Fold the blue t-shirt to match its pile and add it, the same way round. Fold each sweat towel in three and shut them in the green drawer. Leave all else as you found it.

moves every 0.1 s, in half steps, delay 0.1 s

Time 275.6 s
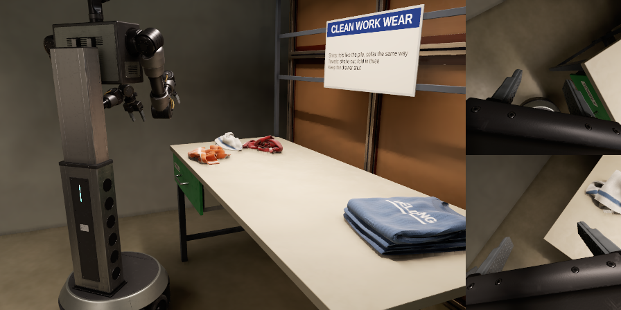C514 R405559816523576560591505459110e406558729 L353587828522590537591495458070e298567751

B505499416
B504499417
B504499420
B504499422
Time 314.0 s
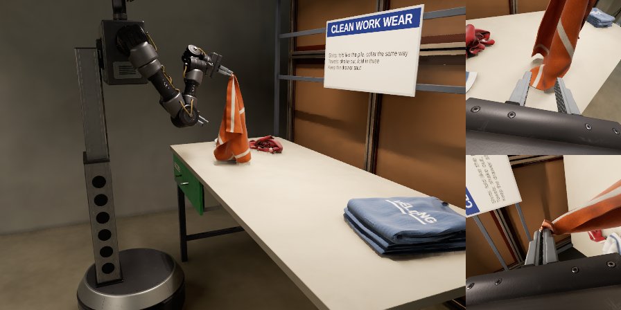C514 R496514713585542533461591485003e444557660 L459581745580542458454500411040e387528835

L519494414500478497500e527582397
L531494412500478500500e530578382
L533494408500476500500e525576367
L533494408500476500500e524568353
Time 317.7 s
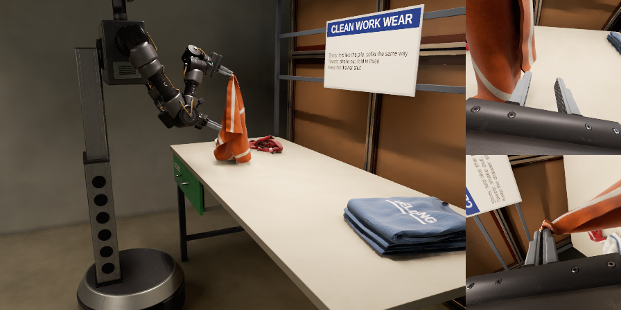C514 R496514713585542534461591485003e444558660 L483578697591541497496500400040e405553761

L509500524500512500500
L519502513
L530504501500504500500
L536506493
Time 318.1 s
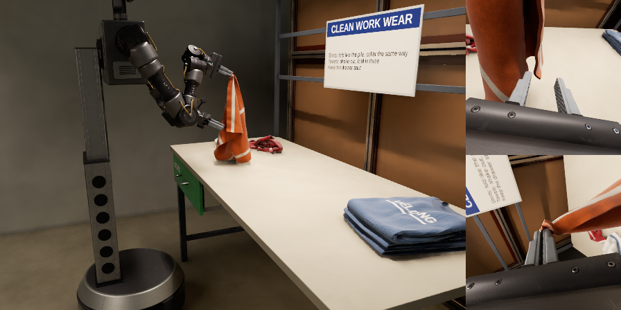C514 R496514713585542534461591485003e444558660 L485578701591541491490500401040e405552770

L536506493500502500500
L535506495
L533506499500502500500e512492498
L520504499e508492501
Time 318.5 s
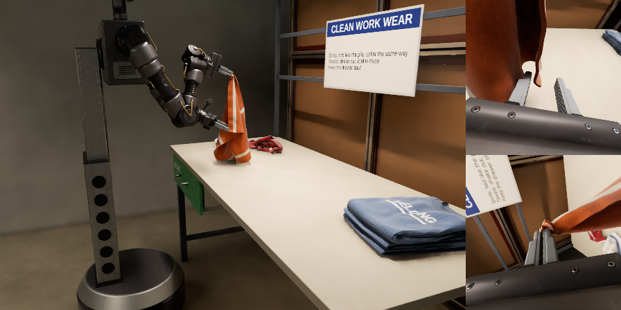C514 R496514713585542534461591485003e444558660 L493579700591541490489501401040e406552768

L507500499
hold
hold
hold
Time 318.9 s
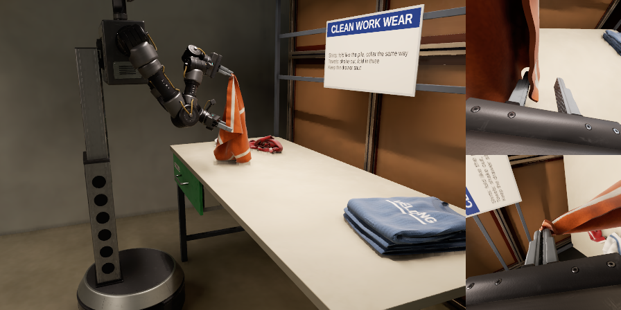C514 R496514713585542534461591485003e444557660 L496580700591541489488500401040e407551768

hold
hold
L498498501
hold
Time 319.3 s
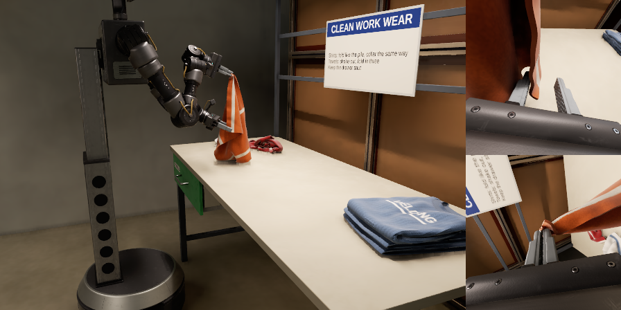C514 R496514713585542534461591485003e444557660 L496580700591541489488500401040e407551768

hold
hold
hold
hold
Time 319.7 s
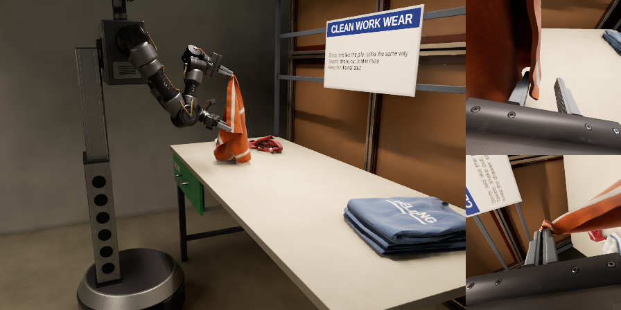C514 R496514713585542534461591485003e444557660 L496580700591541489488500401040e407551769

hold
hold
hold
hold
hold
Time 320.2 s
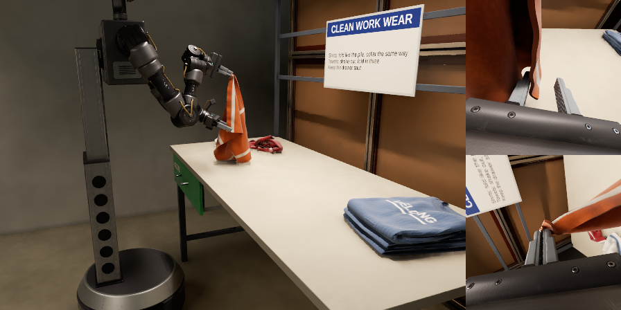C514 R496514713585542534461591485003e444557660 L496580700591541489488500401040e407551769

hold
hold
L506500501500500500490
L508502501500500500480
hold
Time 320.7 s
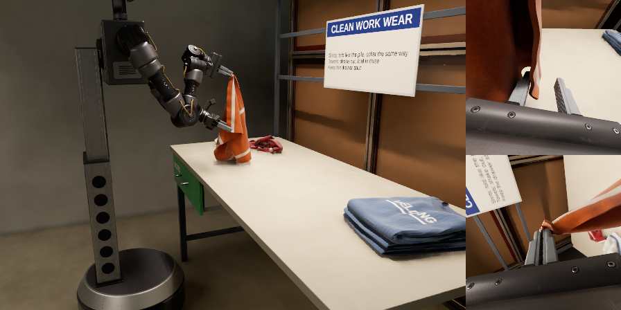C514 R496514713585542534461591485003e444557660 L496580700591541489488500401040e407551768

L503500500
hold
hold
L500498500500500500480
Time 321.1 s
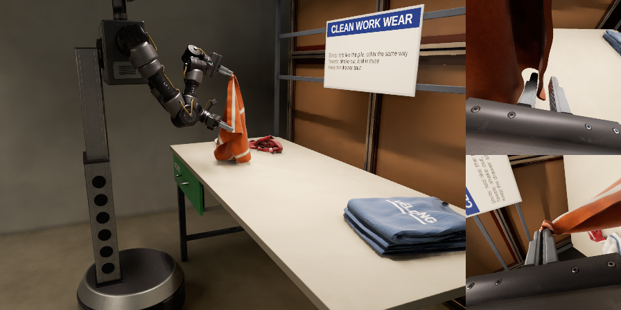C514 R496514713585542534461591485003e444557660 L497580700591541489488500401020e407550768

hold
hold
hold
hold
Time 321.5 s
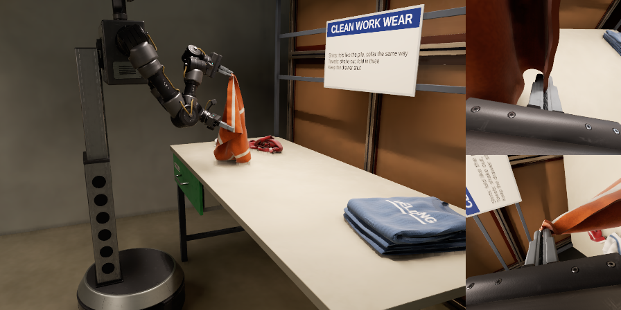C514 R496514713585542534461591485003e444557660 L497580700591541489488501401003e407550768

hold
hold
hold
hold
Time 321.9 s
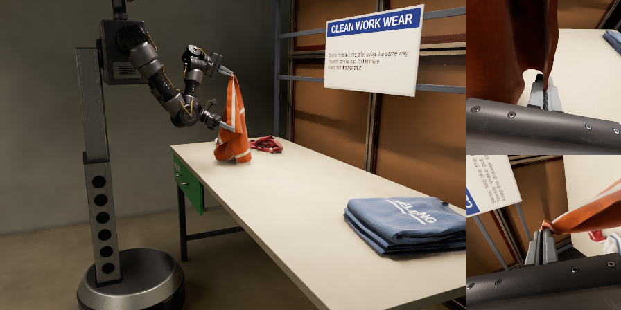C514 R496514713585542534461591485003e444557660 L497580700591541489488501401003e407550768

hold
hold
Le517486512
Le538468521
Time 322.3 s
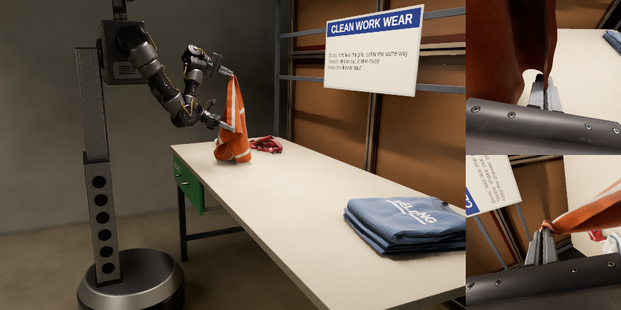C514 R496514713585542534461591485003e444557660 L497580700591541489488501401003e407550768

Le548456523
Le548450520
L500500500498502501500e547448516
Le544448513
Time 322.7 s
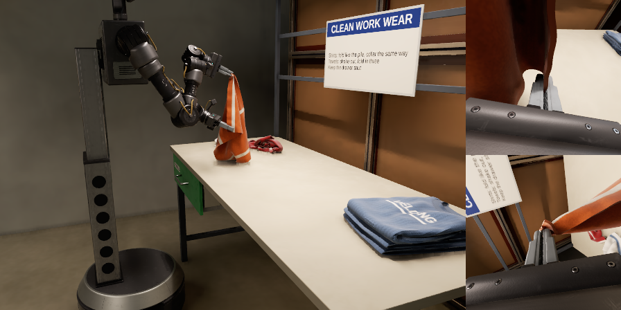C514 R496514713585542533461591485003e444558660 L497580700591540489488501401003e416542772

Re511496488 L499500498500500500500e532462507
Re530488467 L500500500e515482503
Re543480451
Re546474446
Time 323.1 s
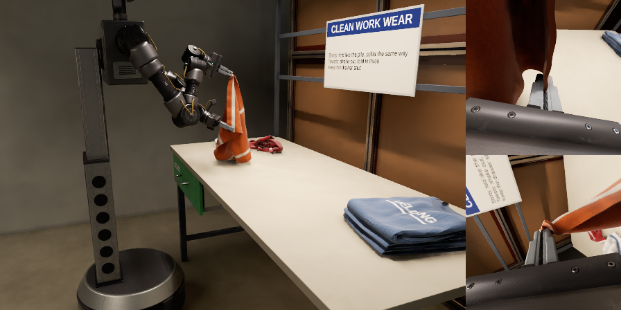C514 R496514713585542533461591485003e446556657 L497580700591540489487500401003e423534773

R502498499e541474453 L491494505503502500500
R508494494502500499500e527482467 L464478519509508498500
R514490491502500496500 L439462533513514497500
R516488492 L428456539516516497500
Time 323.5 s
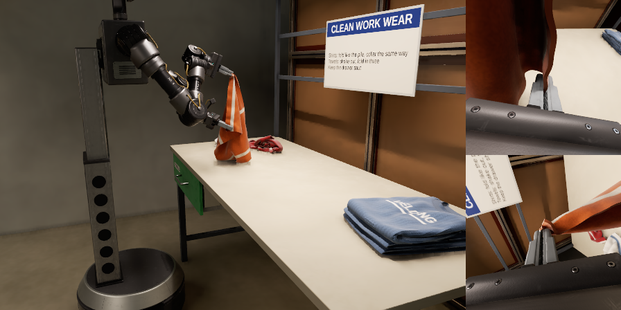C514 R497514712585541533462591485003e455552648 L494578701591540488485503401003e424532777

R516488492502500496500 L434456542519514498500
R517488489 L456456547524512498500e540416524
R520488486502498496500 L478454549529510497500
R521488485 L487452550530510496500
